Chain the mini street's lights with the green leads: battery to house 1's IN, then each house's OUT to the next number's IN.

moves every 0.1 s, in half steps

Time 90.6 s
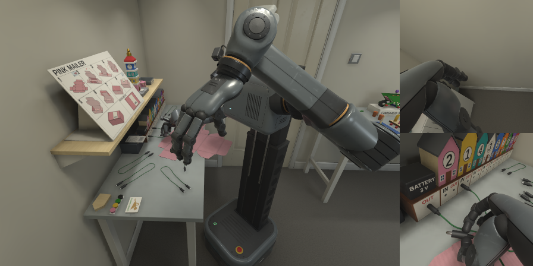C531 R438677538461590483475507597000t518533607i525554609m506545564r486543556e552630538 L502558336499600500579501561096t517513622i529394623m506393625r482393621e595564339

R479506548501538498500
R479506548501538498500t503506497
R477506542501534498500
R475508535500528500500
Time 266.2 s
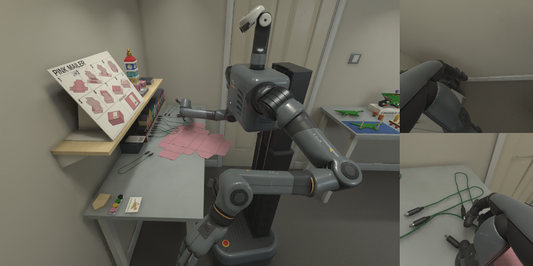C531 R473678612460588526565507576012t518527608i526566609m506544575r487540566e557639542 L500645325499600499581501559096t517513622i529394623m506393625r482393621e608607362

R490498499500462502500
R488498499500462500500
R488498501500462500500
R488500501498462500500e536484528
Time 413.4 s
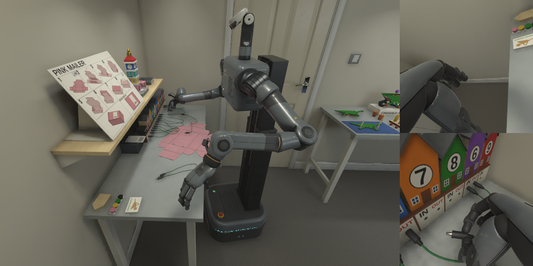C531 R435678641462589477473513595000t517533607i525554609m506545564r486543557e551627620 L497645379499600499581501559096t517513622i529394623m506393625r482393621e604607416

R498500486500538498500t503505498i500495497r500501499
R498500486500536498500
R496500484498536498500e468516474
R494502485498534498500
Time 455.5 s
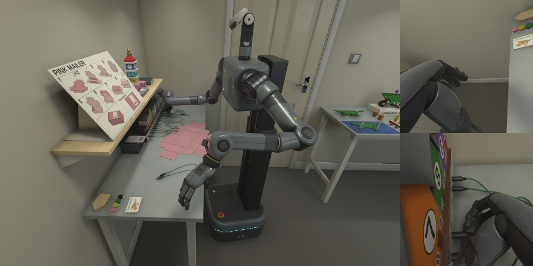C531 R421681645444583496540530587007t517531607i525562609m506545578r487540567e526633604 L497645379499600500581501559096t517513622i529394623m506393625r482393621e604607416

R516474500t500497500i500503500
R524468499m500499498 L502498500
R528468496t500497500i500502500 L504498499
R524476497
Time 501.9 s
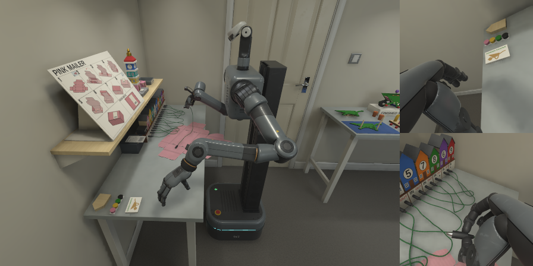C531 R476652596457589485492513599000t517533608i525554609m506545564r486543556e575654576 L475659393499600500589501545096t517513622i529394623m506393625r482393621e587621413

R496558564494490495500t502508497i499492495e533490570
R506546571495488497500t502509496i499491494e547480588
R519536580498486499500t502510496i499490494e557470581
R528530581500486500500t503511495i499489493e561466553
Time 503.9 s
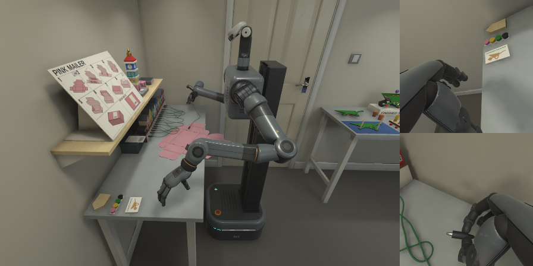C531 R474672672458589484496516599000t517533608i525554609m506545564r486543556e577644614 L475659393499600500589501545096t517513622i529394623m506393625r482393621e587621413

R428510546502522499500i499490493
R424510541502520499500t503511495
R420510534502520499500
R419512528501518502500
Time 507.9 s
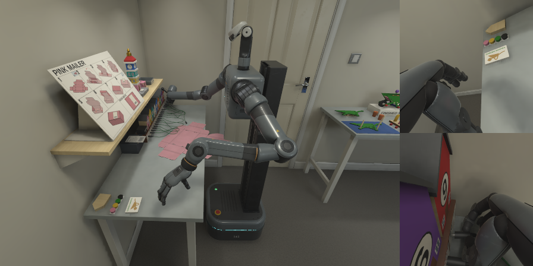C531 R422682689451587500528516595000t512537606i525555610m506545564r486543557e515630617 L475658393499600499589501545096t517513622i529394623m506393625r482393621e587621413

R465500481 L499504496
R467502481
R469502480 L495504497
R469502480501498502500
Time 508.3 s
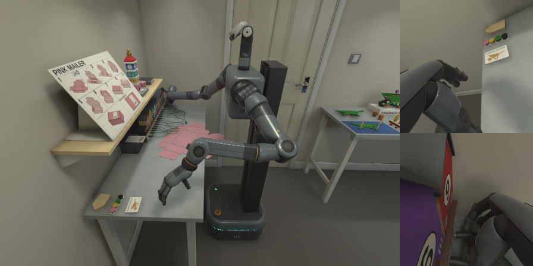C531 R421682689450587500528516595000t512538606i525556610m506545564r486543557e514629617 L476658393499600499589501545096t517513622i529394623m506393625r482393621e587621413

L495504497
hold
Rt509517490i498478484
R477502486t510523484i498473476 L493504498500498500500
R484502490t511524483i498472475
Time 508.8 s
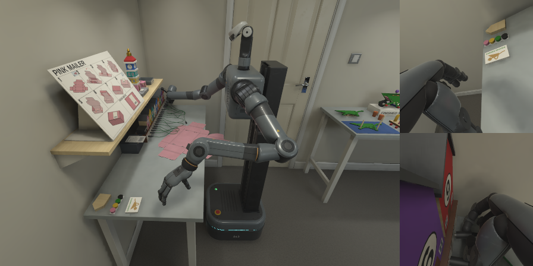C531 R421682689450587500528516595000t511538606i525556610m506545564r486543557e514629617 L476658393499600499589501545096t517513622i529394623m506393625r482393621e587621413

R493500496 L495504497
R498500499t508519489i498477483
R498500499t503507497i499491495 L496502499
R498500499t500499500i500501500 L496502501
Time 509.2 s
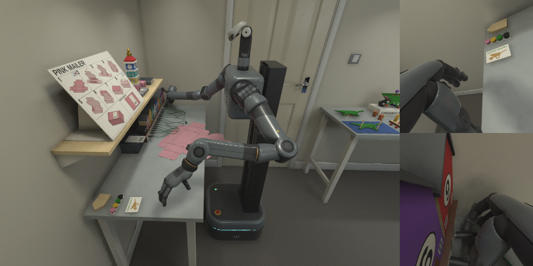C531 R421682690450587500527516595000t511538606i525556610m506545564r486543557e515630617 L476659392499600499589501546096t517513622i529394623m506393625r482393621e588621413

R498500499t500498500 L494502502
R500502500t500498500i500502500 L492502502499502498500
R500502500500500500500t500497500i500502500 L494500502
R500502500t501493500i500506499m500499502r500499501 L497500503
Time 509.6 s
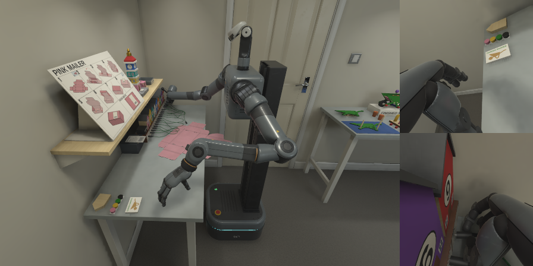C531 R421682689450586500526516595000t511537606i525558610m506545564r486543557e515630618 L475659392500600499589501546096t517513622i529394623m506393625r482393621e587621413

R500502500t504492502m500499505r500499505
R500504500t506491502i500502499m500500506r500499505
Rt507492502m500500506r500499506 L498500501
R498502499t506494502m500500506r500499505
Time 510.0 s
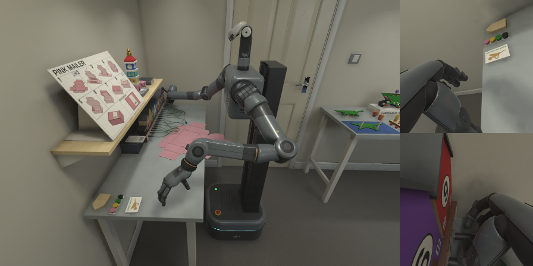C531 R422682690450586499526516595008t517529607i525562609m506544570r487541562e516630618 L475659393500600499589501546096t517513622i529394623m506393625r482393621e587621413

R499498498r500499504
R504490499t500498500i500500499m500500503
R511482501t498504498i500497498m500499500r500500501
R519474501t498506498i500496498m500500498r500500498
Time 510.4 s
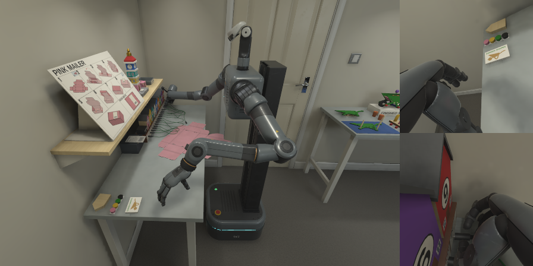C531 R422680689450586500527516595010t519526608i525561608m506544574r487540566e517631618 L475659393500600499589501546096t517513622i529394623m506393625r482393621e587621413

R525468499t499505499i500498499m500500499r500500499 L501500498
R529468498t499500501i500504501m500500501
R523474500t499497501i500507502m500500502r500500502 L502500499
R514484498t499496501e517504510 L502500499
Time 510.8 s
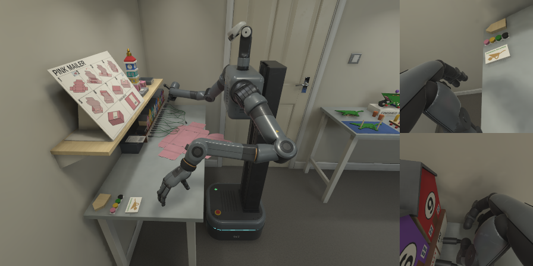C531 R428674689450586500527516595007t518529607i525563608m506544574r487540565e524635619 L475659393500600499589501545096t517513622i529394623m506393625r482393621e587621413

R506492498
Rt500499500i500501500
hold
hold
R498506499496506499500t500501499i500498499
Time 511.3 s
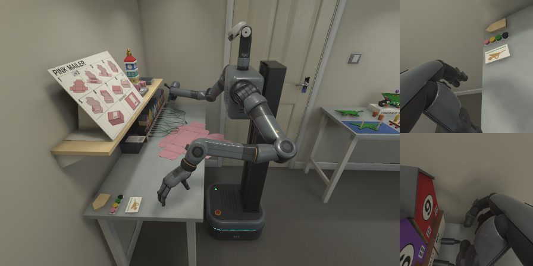C531 R429673689450586500527516595011t517527608i526566609m506544575r487540567e525635620 L475659393500600499589501545096t517513622i529394623m506393625r482393621e587621413

R493516498490512501500t501504498i500496498m500500498r500500498
R490526495482516503500t500505500i500495500m500500501r500500499
R488530493480518502500t500502500i500499500m500499500
R490530495484514501500t500499501i500500501m500500501r500500501
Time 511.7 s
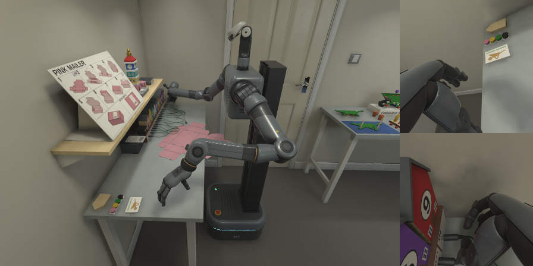C531 R427677688448586495536527589005t518531607i525561608m506544575r487540566e519632619 L475659393500600499589501545096t517513622i529394623m506393625r482393621e587621413

R494528495492508500500t500501501i500498501
R497522497496504501500t500499500i500499500
R496516499t500504498i499495498m500500499r500500499
R492508500t500502500i500499500m500500501r500500501
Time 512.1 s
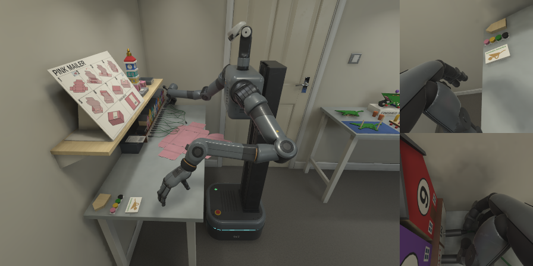C531 R426682688448585494540531586005t518531607i525560609m506544575r487540566e516631617 L475659393500600499589501545096t517513622i529394623m506393625r482393621e587621413

R492504500t500502499i500498499m500500499r500500499
Rt501505498i500495498m500500497r500500498
R498500501t500500501i500501501m500500501r500500501
Rt499500502i500502502m500500501r500500501
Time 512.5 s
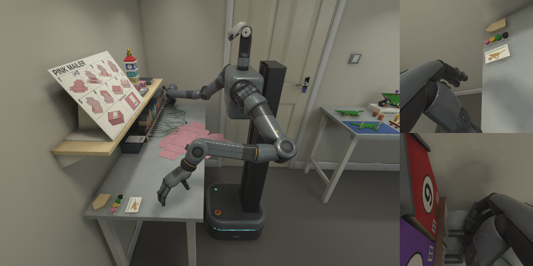C531 R424683688448585494540531586000t518535606i525557607m506544573r487540565e514630617 L475659393500600499589501545096t517513622i529394623m506393625r482393621e587621413

Rt500500501i500500501
Rt500503498i499496498m500500498r500500498
Rt501505498i500494498m500500497r500500497
Rm500500497r500500497
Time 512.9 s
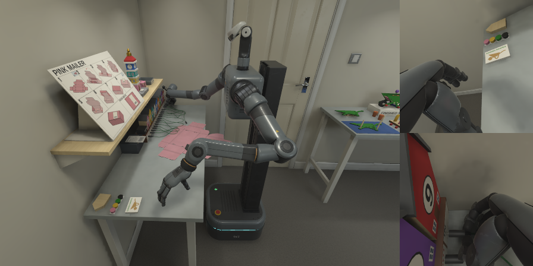C531 R424683688448585494540531586000t517535607i525557608m506544573r487540565e514629617 L475659393500600499589501545096t517513622i529394623m506393625r482393621e587621413

Rt501503500i500497499m500500497r500500497
Rt501504499i500496499m500500497r500500497
Ri500496498m500500497r500500497
R495500497t501505498i500495498m500500497r500500497
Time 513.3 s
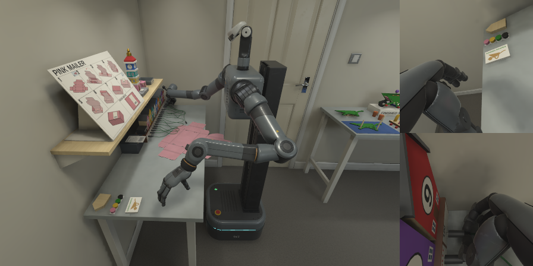C531 R424683688448585494540531586000t517536607i525555608m506544569r487540561e514630617 L475659393500600499589501545096t517513622i529394623m506393625r482393621e587621413

R489500497t501506497i500494497m500500497r500501498
R486498494t501506497
R481498493t502507497i500493496r500501499
R478498490i499492496
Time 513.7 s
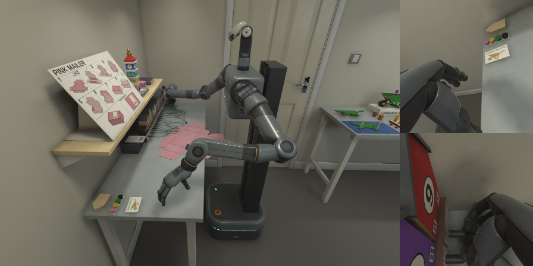C531 R424683688448585494541531586000t516537607i525556608m506544566r487541559e513629617 L475659393499600499589501545096t517513622i529394623m506393625r482393621e587621413

R474498489t502507497 L499500498
R471498488t503508497i499491496
R471498488i499490495m500500501r500500501
R471498488t503508496 L498504499
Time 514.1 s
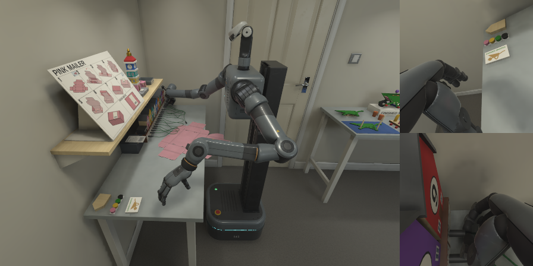C531 R423683688448585494541531586000t516538606i525557608m506544566r487542559e511627617 L475658393499600499589501545096t517513622i529394623m506393625r482393621e587621413

Rt503508496
R473498487502496501500t503509495i499488494
hold
hold
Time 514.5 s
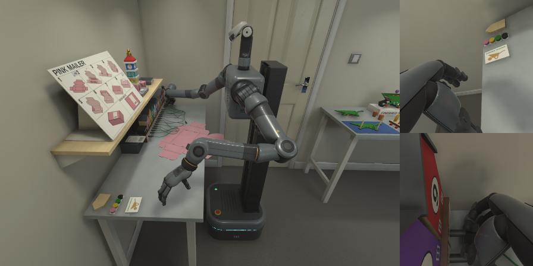C531 R423683688448585495541531586000t516539606i525557608m506544567r487542559e511627617 L476659393499600499589501545096t517513622i529394623m506393625r482393621e587621413

R481500491t504510494i499486493m500500499 L495504497
R488500493t504511494
R494500495m500500501
R499498498t504512493i499485492m500500501
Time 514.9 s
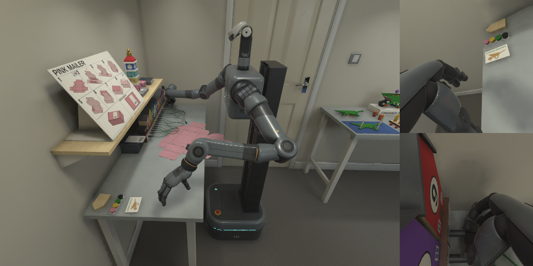C531 R423683688448585494540531586000t516539606i525557608m506544566r487542559e512628617 L475659393499600499589501545096t517513622i529394623m506393625r482393621e587621413

R499498498t504513493
R498500499i499484491r500500501 L498500501
R498498499t503508495i499489494m500500502r500500502 L496500501
R497498497500500500500t502499499i500498498m500500505r500499505
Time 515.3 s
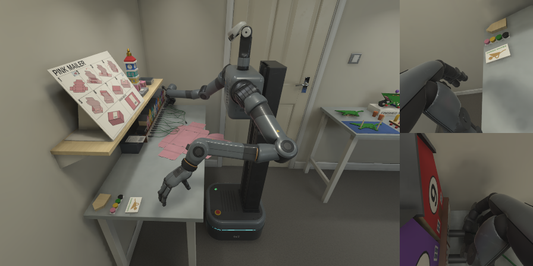C531 R423683688448585494540531587000t516539607i525556608m506544568r487542560e513629617 L476659393499600499589501546096t517513622i529394623m506393625r482393621e587621413

Rt501493501i500505501m500500506r500499506
R498498499t501492501i500506501m500500505r500499505 L496502501
Rt501493501i500505501m500500503
R501502502t500497501i500503501 L498500501
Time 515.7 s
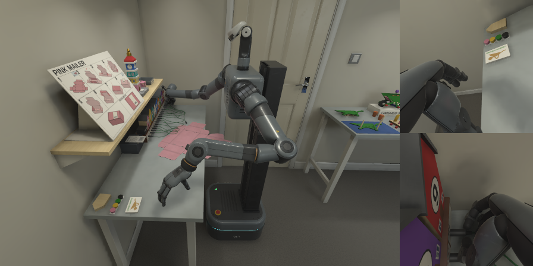C531 R423682687447585494540531586005t517531607i525561609m506544574r487540566e513629617 L475659393500600499589501546096t517513622i529394623m506393625r482393621e587621413

R502502501i500501500
Ri500499500
R504496501t500501500
R504490501t500499500i500501500
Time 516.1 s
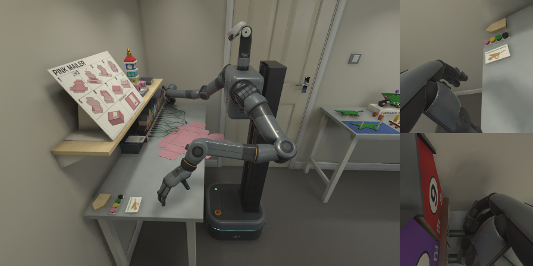C531 R423682688448585494540531586006t517531608i525562609m506544575r487540567e513629617 L475659393500600499589501546096t517513622i529394623m506393625r482393621e587621413

R510480499i500501500
R516472497t500497500i500503500
R524470497
R526468497i500502500 L504500499
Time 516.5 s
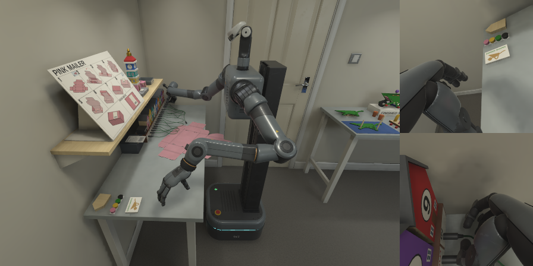C531 R427677688447585494540530586009t517529608i526564609m506544575r487540567e518632618 L475659393500600499589501545096t517513622i529394623m506393625r482393621e587621413

R522476498t500498500i500502500
R515484500i500501500
R506492500
hold
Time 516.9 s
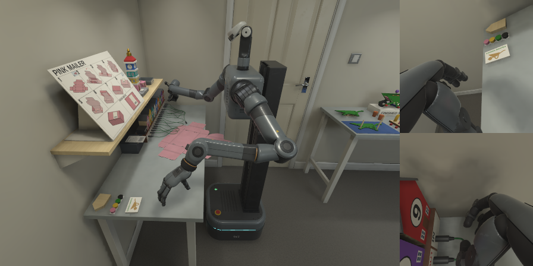C531 R431673687448585494540530586011t517527608i526566609m506544575r487540567e521634618 L475659393500600499589501545096t517513622i529394623m506393625r482393621e587621413

hold
R503500495500494500500
R507500488502488499500
R513500480502480499500
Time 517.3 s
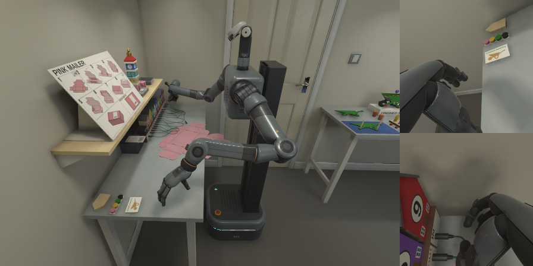C531 R431673686448585493536530588011t517527608i526566609m506544575r487540567e523635618 L475659393500600499589501545096t517513622i529394623m506393625r482393621e587621413

R519500472502472499500
R521500467502466499500e554522507
R521502465502464499500
R521500465502462501500
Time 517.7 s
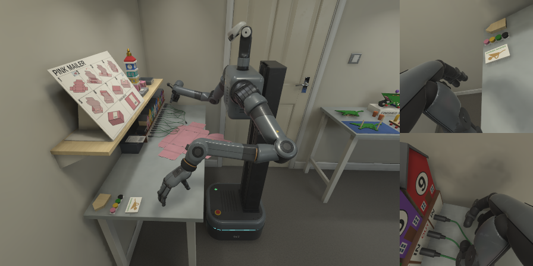C531 R435673679452586483515527595011t517527608i526566609m506544575r487540567e533640619 L475659393500600499589501545096t517513622i529394623m506393625r482393621e587621413

R520500463502462501500
R520502463502464499500
R520502463502464499500
R521500465502464501500
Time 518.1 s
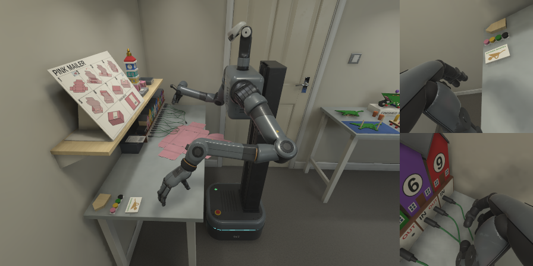C531 R440673670458586472488525596011t517527608i526566609m506544575r487540567e544642619 L475659393500600499589501545096t517513622i529394623m506393625r482393621e587621413

R521500465502462501500
R520502463501462502500
R522502462501464502500
R520500463502464501500
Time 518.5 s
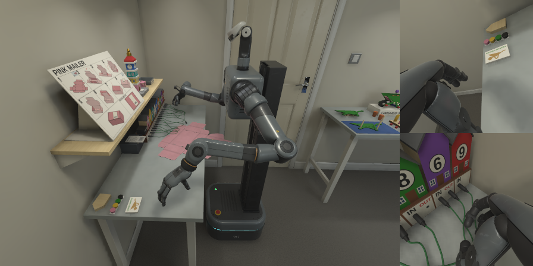C531 R445674662465587464462523590011t517527608i526566609m506544575r487540567e553643620 L475659393500600499589501545096t517513622i529394623m506393625r482393621e587621413

R520500463502462501500e539492513
R520500463501462502500e537490514
R520500463501464504500e534490511
R520500463501464504500
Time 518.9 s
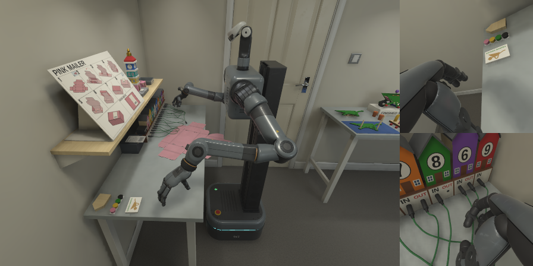C531 R449674653475587457439520577011t517527608i526566609m506544575r487540567e561641622 L475659393500600499589501545096t517513622i529394623m506393625r482393621e587621413

R520500463501464502500
R520500463501462502500
R520502463501462504500
R518500461501464504500
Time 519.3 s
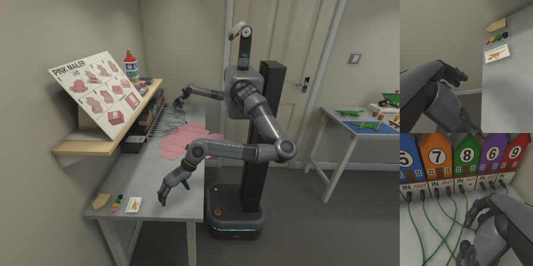C531 R454674644485587453420517557011t517527608i526566609m506544575r487540567e566639624 L475659393500600499589501545096t517513622i529394623m506393625r482393621e587621413

R520500461501464502500
R520500461499462502500
R520502463499462504500
R520500461499464504500
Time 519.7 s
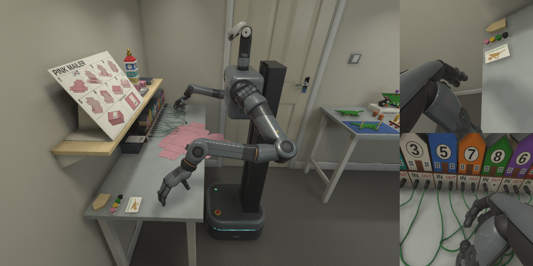C531 R458674636496587452407514533011t517527608i526566609m506544575r487540567e569637626 L475659393500600499589501545096t517513622i529394623m506393625r482393621e587621413

R520500461499464502500
R520500461499464502500
R520500461499464504500
R520500461499462504500
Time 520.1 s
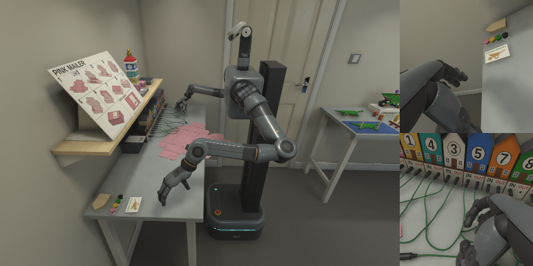C531 R463674627507588452401512507011t517527608i526566609m506544575r487540567e571636627 L475659393500600499589501545096t517513622i529394623m506393625r482393621e587621413

R520500461499462502500
R520500461499464502500
R517500460499464502500
R517502460497464503500
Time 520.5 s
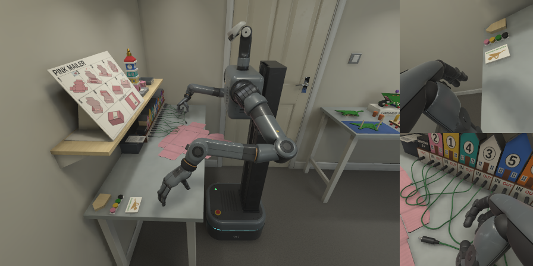C531 R467675620517588455402510483011t517527608i526566609m506544575r487540567e570634629 L475659393500600499589501545096t517513622i529394623m506393625r482393621e587621413

R518502463497466503500
R516510470499472502500
R510516478498480501500
R505516488498490501500
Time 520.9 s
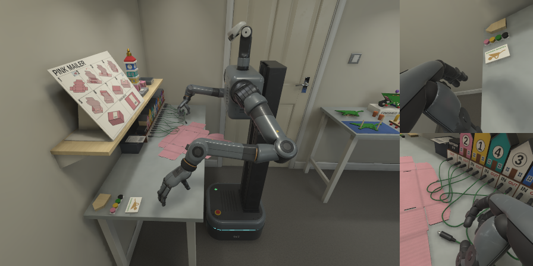C531 R471677612525588459409507459011t517527608i526566609m506544575r487540567e568634629 L475659393500600499589501545096t517513622i529394623m506393625r482393621e587621413

R503512495
R502508499
hold
hold
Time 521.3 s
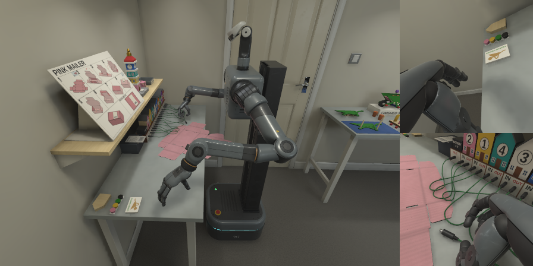C531 R472678612526587459409507458011t517527608i526566609m506544575r487540567e568635629 L475659393500600499589501545096t517513622i529394623m506393625r482393621e587621413

hold
R500506494
R502514487
R504524478502498499500
R504530472
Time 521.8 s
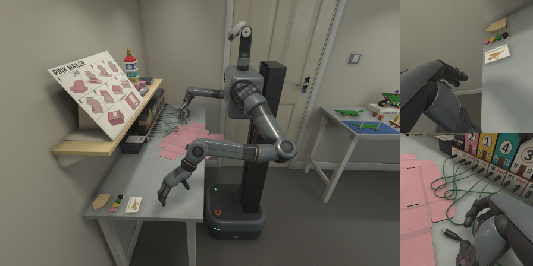C531 R472681609526588459410507458011t517527608i526566609m506544575r487540567e568636628 L475659393500600499589501545096t517513622i529394623m506393625r482393621e587621413

R505532474
R503530480
R501526489
R501520496
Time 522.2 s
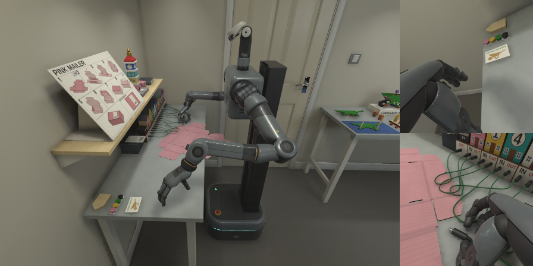C531 R472688605526588460410507458011t517527608i526566609m506544575r487540567e569637626 L475659393500600499589501545096t517513622i529394623m506393625r482393621e587621413

R500514500
R501510502
hold
hold
